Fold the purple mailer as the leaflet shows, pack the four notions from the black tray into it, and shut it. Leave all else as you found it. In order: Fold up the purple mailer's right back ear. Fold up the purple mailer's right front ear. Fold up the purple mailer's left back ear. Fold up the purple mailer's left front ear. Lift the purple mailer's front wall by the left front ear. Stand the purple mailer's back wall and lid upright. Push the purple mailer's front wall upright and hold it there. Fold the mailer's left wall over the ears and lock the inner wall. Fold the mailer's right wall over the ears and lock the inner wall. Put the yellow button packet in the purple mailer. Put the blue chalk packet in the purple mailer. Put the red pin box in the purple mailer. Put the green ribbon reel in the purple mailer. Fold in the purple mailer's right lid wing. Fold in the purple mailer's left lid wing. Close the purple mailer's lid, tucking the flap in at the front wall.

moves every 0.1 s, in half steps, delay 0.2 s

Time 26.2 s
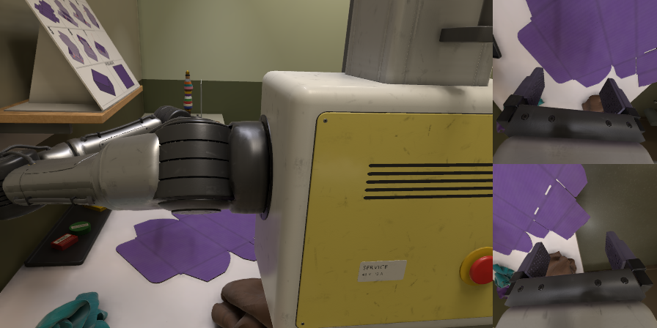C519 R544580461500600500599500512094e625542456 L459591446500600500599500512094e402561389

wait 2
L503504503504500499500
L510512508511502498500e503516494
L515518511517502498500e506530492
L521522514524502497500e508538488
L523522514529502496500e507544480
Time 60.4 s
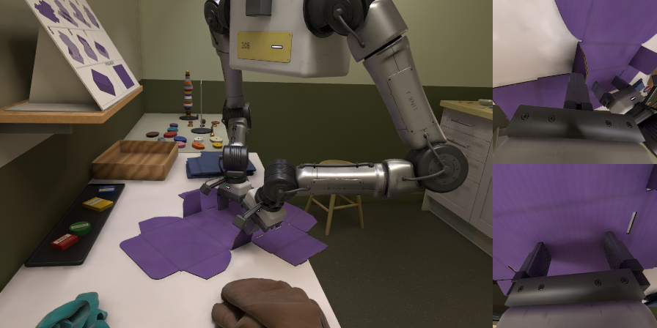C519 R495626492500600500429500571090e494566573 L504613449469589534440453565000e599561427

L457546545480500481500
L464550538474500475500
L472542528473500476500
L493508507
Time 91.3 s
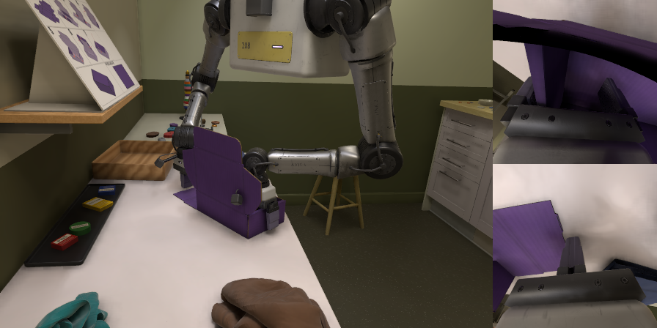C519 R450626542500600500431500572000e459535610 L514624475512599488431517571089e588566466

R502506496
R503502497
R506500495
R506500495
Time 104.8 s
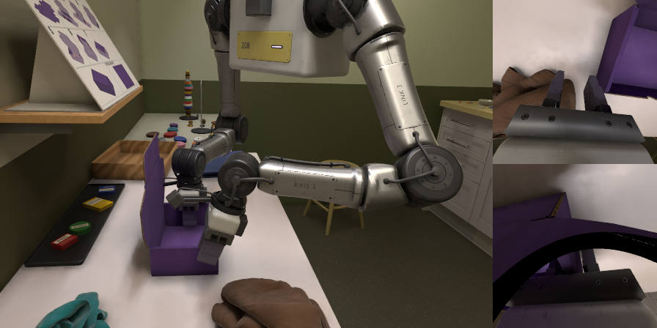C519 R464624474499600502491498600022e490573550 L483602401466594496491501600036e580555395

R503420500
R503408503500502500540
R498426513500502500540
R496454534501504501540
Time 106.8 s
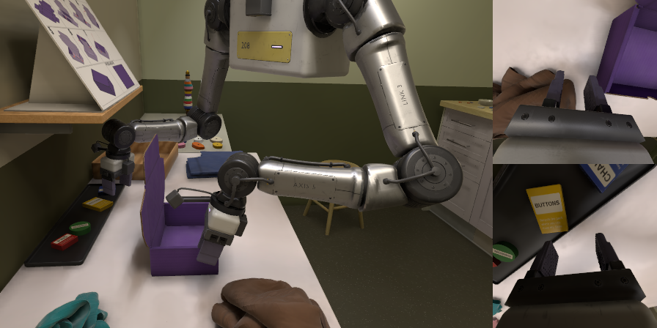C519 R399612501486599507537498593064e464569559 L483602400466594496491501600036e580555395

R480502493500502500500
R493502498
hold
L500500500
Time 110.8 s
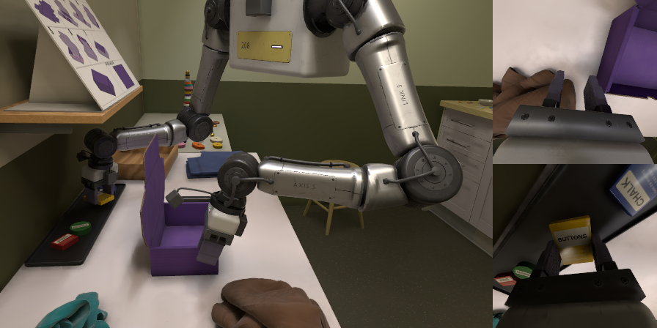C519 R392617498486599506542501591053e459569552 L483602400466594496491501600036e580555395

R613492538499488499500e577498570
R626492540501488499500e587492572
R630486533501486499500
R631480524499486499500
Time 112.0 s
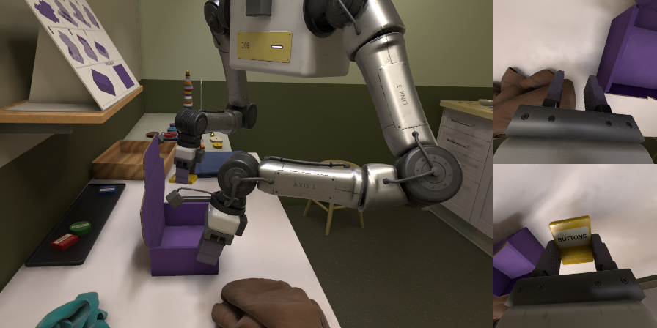C519 R458603499488599502515500599053e498567569 L483602401466594496491501600036e580555395

R511500363500486497500
R511500363499486499500e475518377
R512500365499486499500e472508380
R510500366499486499500
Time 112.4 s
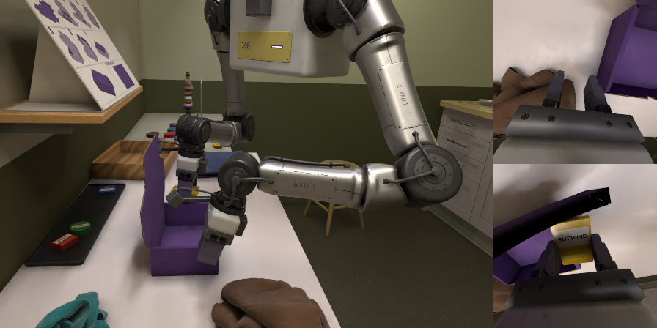C519 R462602471488599501505499600053e493573543 L483602400466594496491501600036e580555395

R510500372499488499500
R510502383499488499500
R505510414499490499500e468488429
R498524448e458492463
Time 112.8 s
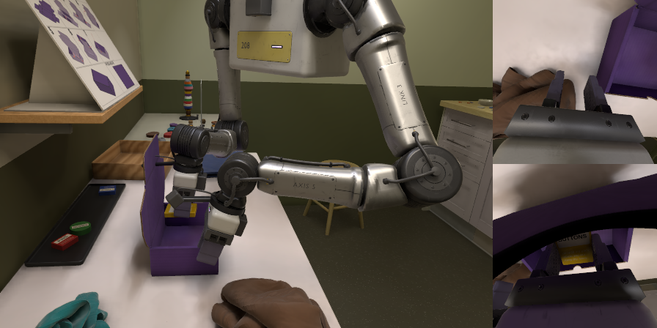C519 R464602443489599500495500600053e489571518 L483602400466594496491501600036e580555395

R487556477500498500500e468498489
R482580492e480500499
R482584501
R484572501
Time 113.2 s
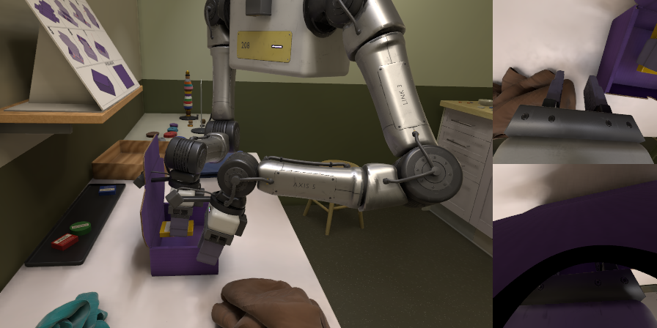C519 R463611432489599500491499600053e482570513 L483602400466594496491501600036e580555395

R490550501
R497530503497500500507
R500514503
R500506503500500500500
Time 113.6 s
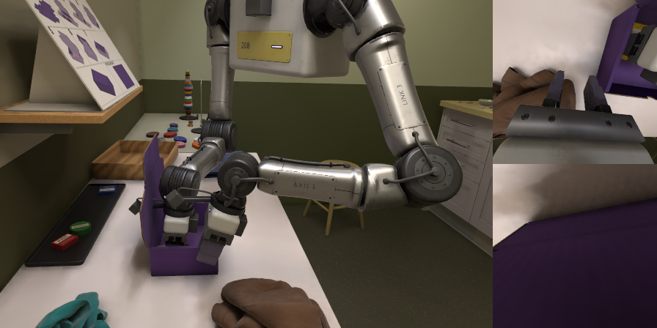C519 R460623432489599500491499600053e481570512 L483602400466594496491501600036e580555395

hold
hold
R500500500
hold
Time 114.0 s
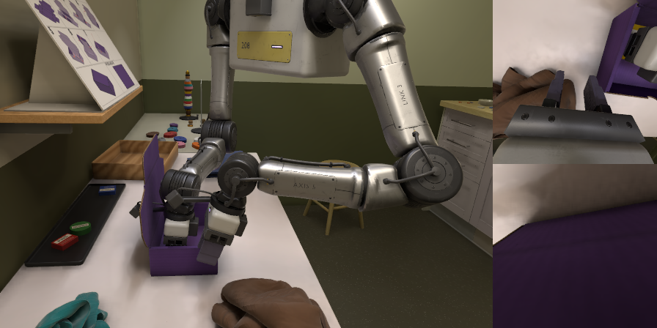C519 R460625432489599499491500600060e481570513 L483602400466594496491501600036e580555395

hold
R506478500
R508452500
R514422501
R520404504500500500503
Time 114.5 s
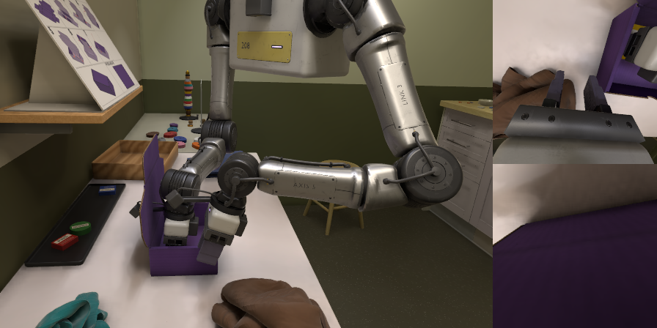C519 R461624432489599499491500600060e482570513 L483602400466594496491501600036e580555395

R518418514e507502507
R511446527
R500474559501498501500
R494490592501496501500
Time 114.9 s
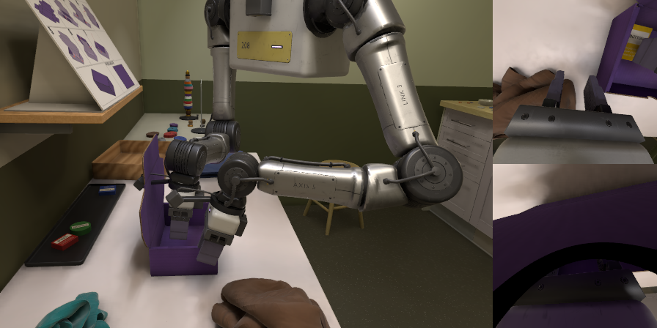C519 R464605434489599498491501600063e484571516 L483602400466594496491501600036e580555395

R493500623501496501500
R491502635500496500500
R491502641500494500500e495498640
R489500640501494501500e492486643
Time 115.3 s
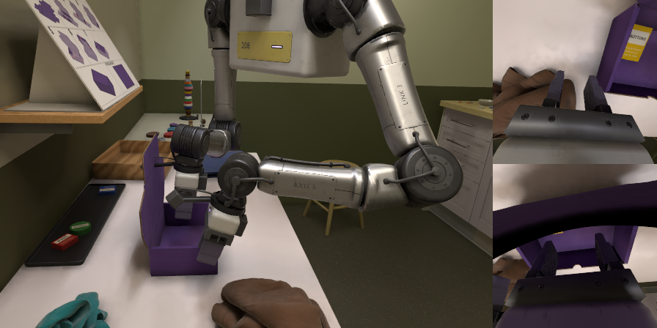C519 R463602455488599498488500599063e485574538 L483602400466594496491501600036e580555395

R478502639501494501500e488474641
R466506634e481464636
R439510620501494501500
R415512602501494501500
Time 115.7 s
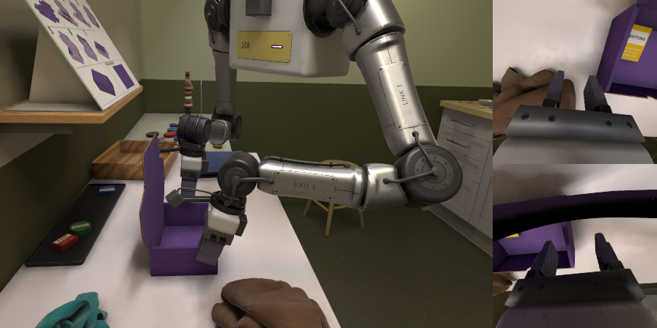C519 R460602485488599497484501599063e483569569 L483602400466594496491501600036e580555395

R392516580500494500500
R378520562500494500500
R372520552500496503500
R369520549500496503500
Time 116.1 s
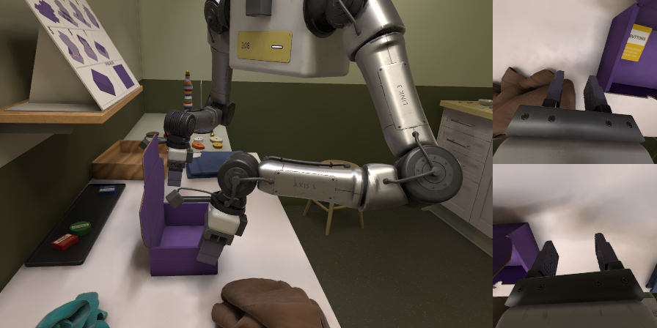C519 R441606506488599497479500598063e471560585 L483602401466594496491501600036e580555395

R369522546500496500500e428470517
R369520546500494500500
R371520545500494503500
R380520544500496503500
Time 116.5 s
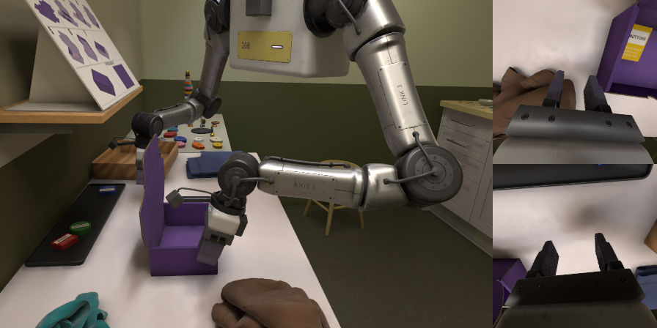C519 R412610516487599497476500597063e456554589 L483602400466594496491501600036e580555395

R412514531
R445508520500498500500
R474506510
R490502504
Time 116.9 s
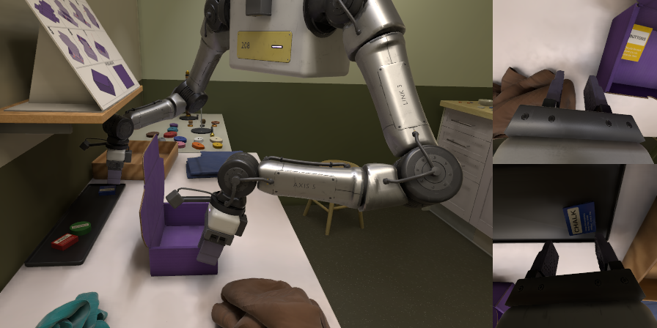C519 R390614524486599496474500596063e447551588 L483602401466594496491501600036e580555395

R497500500
hold
hold
hold
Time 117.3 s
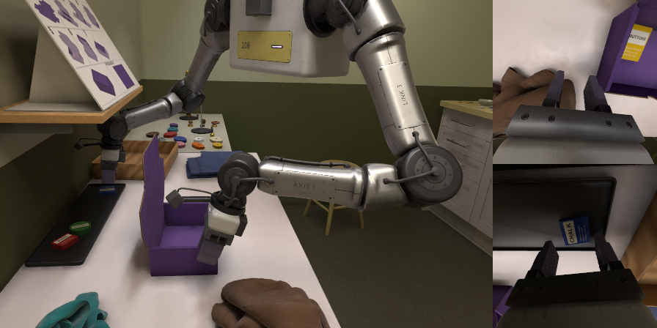C519 R387614525486599496473500596063e446550587 L483602400466594496491501600036e580555395

R497520500
R493540501
R492550500
R490546498
R492528500
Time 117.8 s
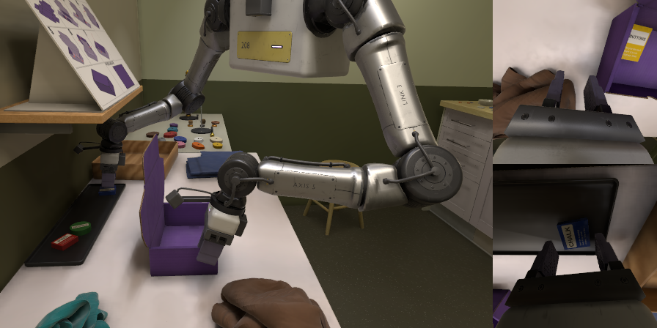C519 R386620525487599496473500596063e446553584 L483602400466594496491501600036e580555395

hold
hold
R501500501501500501497
R500500500500500500496
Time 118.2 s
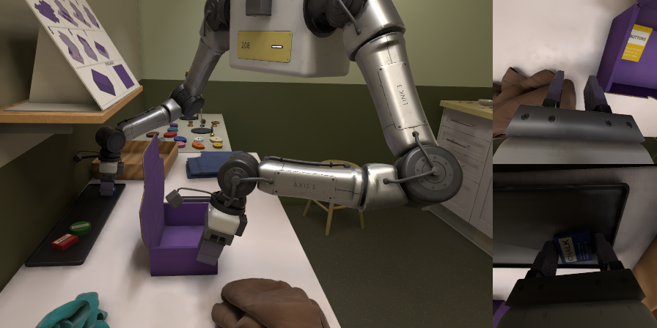C519 R385625525486599496473500596063e446554582 L483602400466594496491501600036e580555395

R501500499
R500500500500500500500
R500500500500500500497
hold
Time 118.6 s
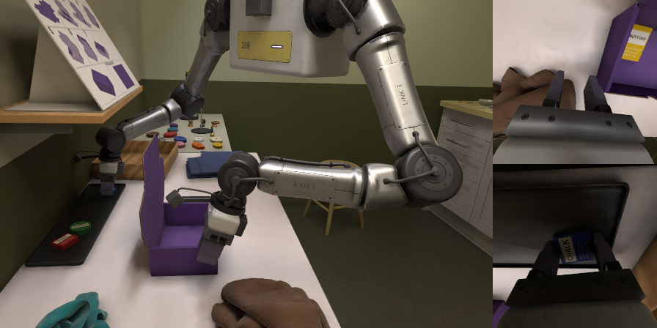C519 R385625525486599496473500596059e446554582 L483602400466594496491501600036e580555395

R500500500500500500497
hold
R500500500500500500497
hold
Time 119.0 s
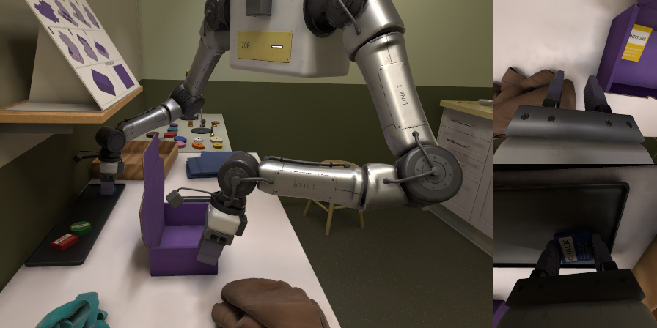C519 R385625525486599496473500596052e446554582 L483602400466594496491501600036e580555395

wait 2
R501480501
R506460500
R514450498
R531450493500502500500
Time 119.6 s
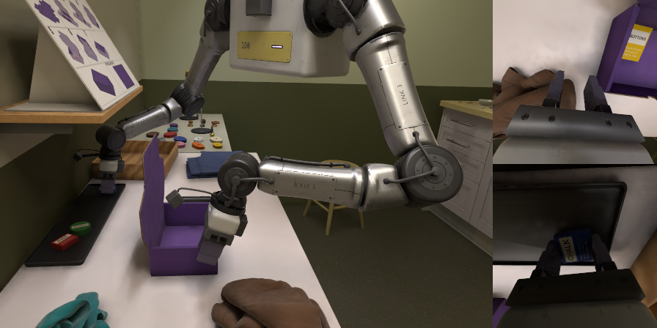C519 R386621525486599496473500596051e446552584 L483602400466594496491501600036e580555395

R557460483
R585474474500504500500
R608480467501506499500
R621480463500506497500
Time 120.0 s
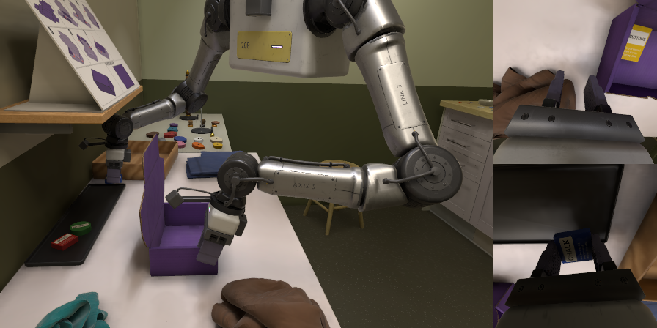C519 R397612522486599496475500597051e451552589 L483602401466594496491501600036e580555395

R624480460499506499500
R625480462500506500500
R625478459501506499500
R622478453500506497500
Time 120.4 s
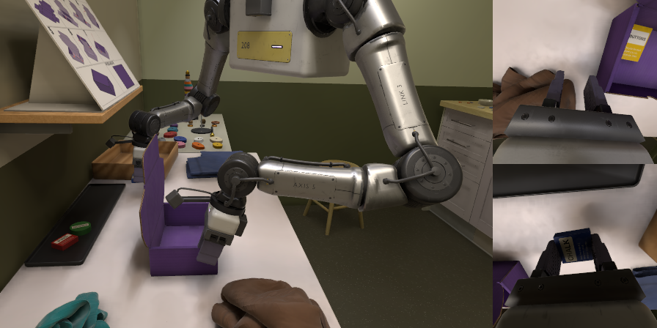C519 R424607514486599497479500598051e464556589 L483602400466594496491501600036e580555395

R612482439500506497500
R601486424500506497500
R584488402499506499500e540546410
R566492388501506499500
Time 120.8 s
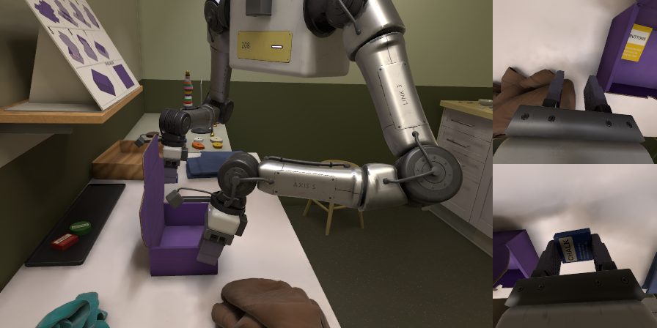C519 R448603501488599498484500599051e477564580 L483602401466594496491501600036e580555395

R544498379501506499500
R531500374499506499500
R524500381499504499500
R518502395500504497500
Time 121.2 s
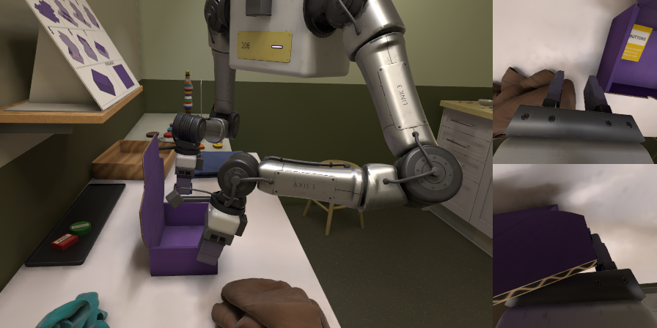C519 R459602476488599499489500599051e483572554 L483602400466594496491501600036e580555395

R509514424
R502528455500502500500
R491556481e491500490
R483580494e484500504
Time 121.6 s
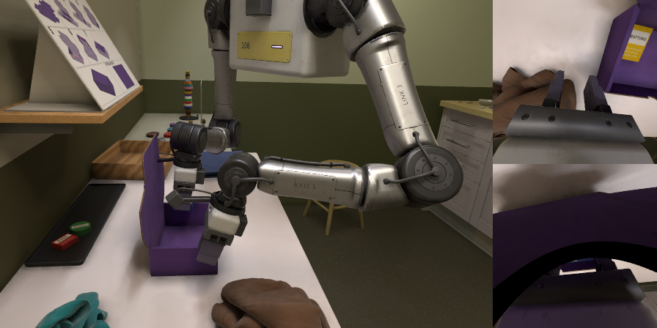C519 R461605458489599499491500600051e484574537 L483602400466594496491501600036e580555395

R480582499
R484566501
R493546501
R499528501500500500507
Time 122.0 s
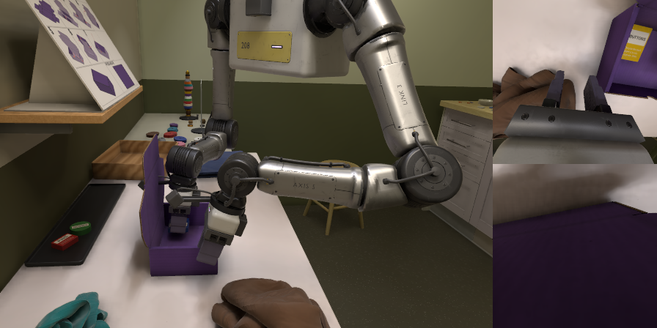C519 R458621457489599499491500600051e482574537 L483602400466594496491501600036e580555395

R500512500
hold
R500502500
hold
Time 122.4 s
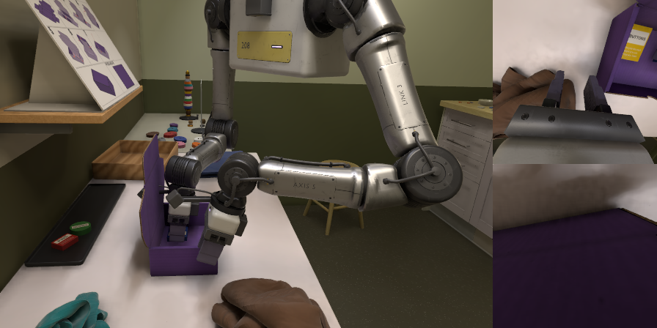C519 R458625457489599500491499600058e482574537 L483602400466594496491501600036e580555395

hold
R504480502
R508456500
R516426499
R518406502500500500503
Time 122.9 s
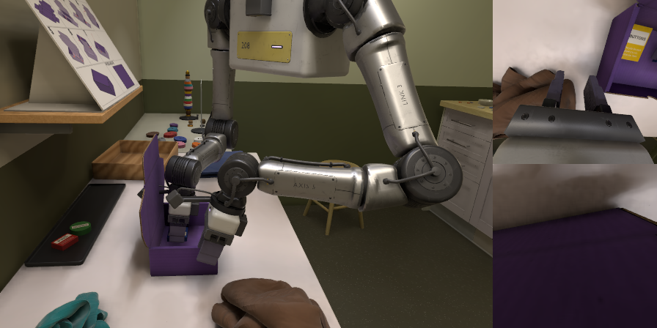C519 R458622457489599499491500600058e482574537 L483602400466594496491501600036e580555395

R515416511e504500504
R510442523500502500500e501500516
R502470550500504500500
R496488579500506500500
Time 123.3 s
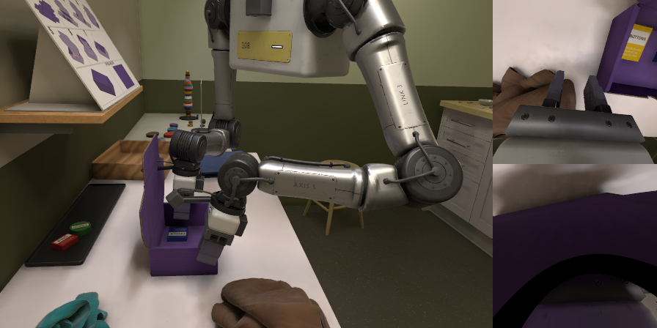C519 R462605459489599499491500600058e484574539 L483602400466594496491501600036e580555395

R492498610501508501500
R488500627501510501500
R477502626500510500500e503470622
R464504614500512500500e492466610
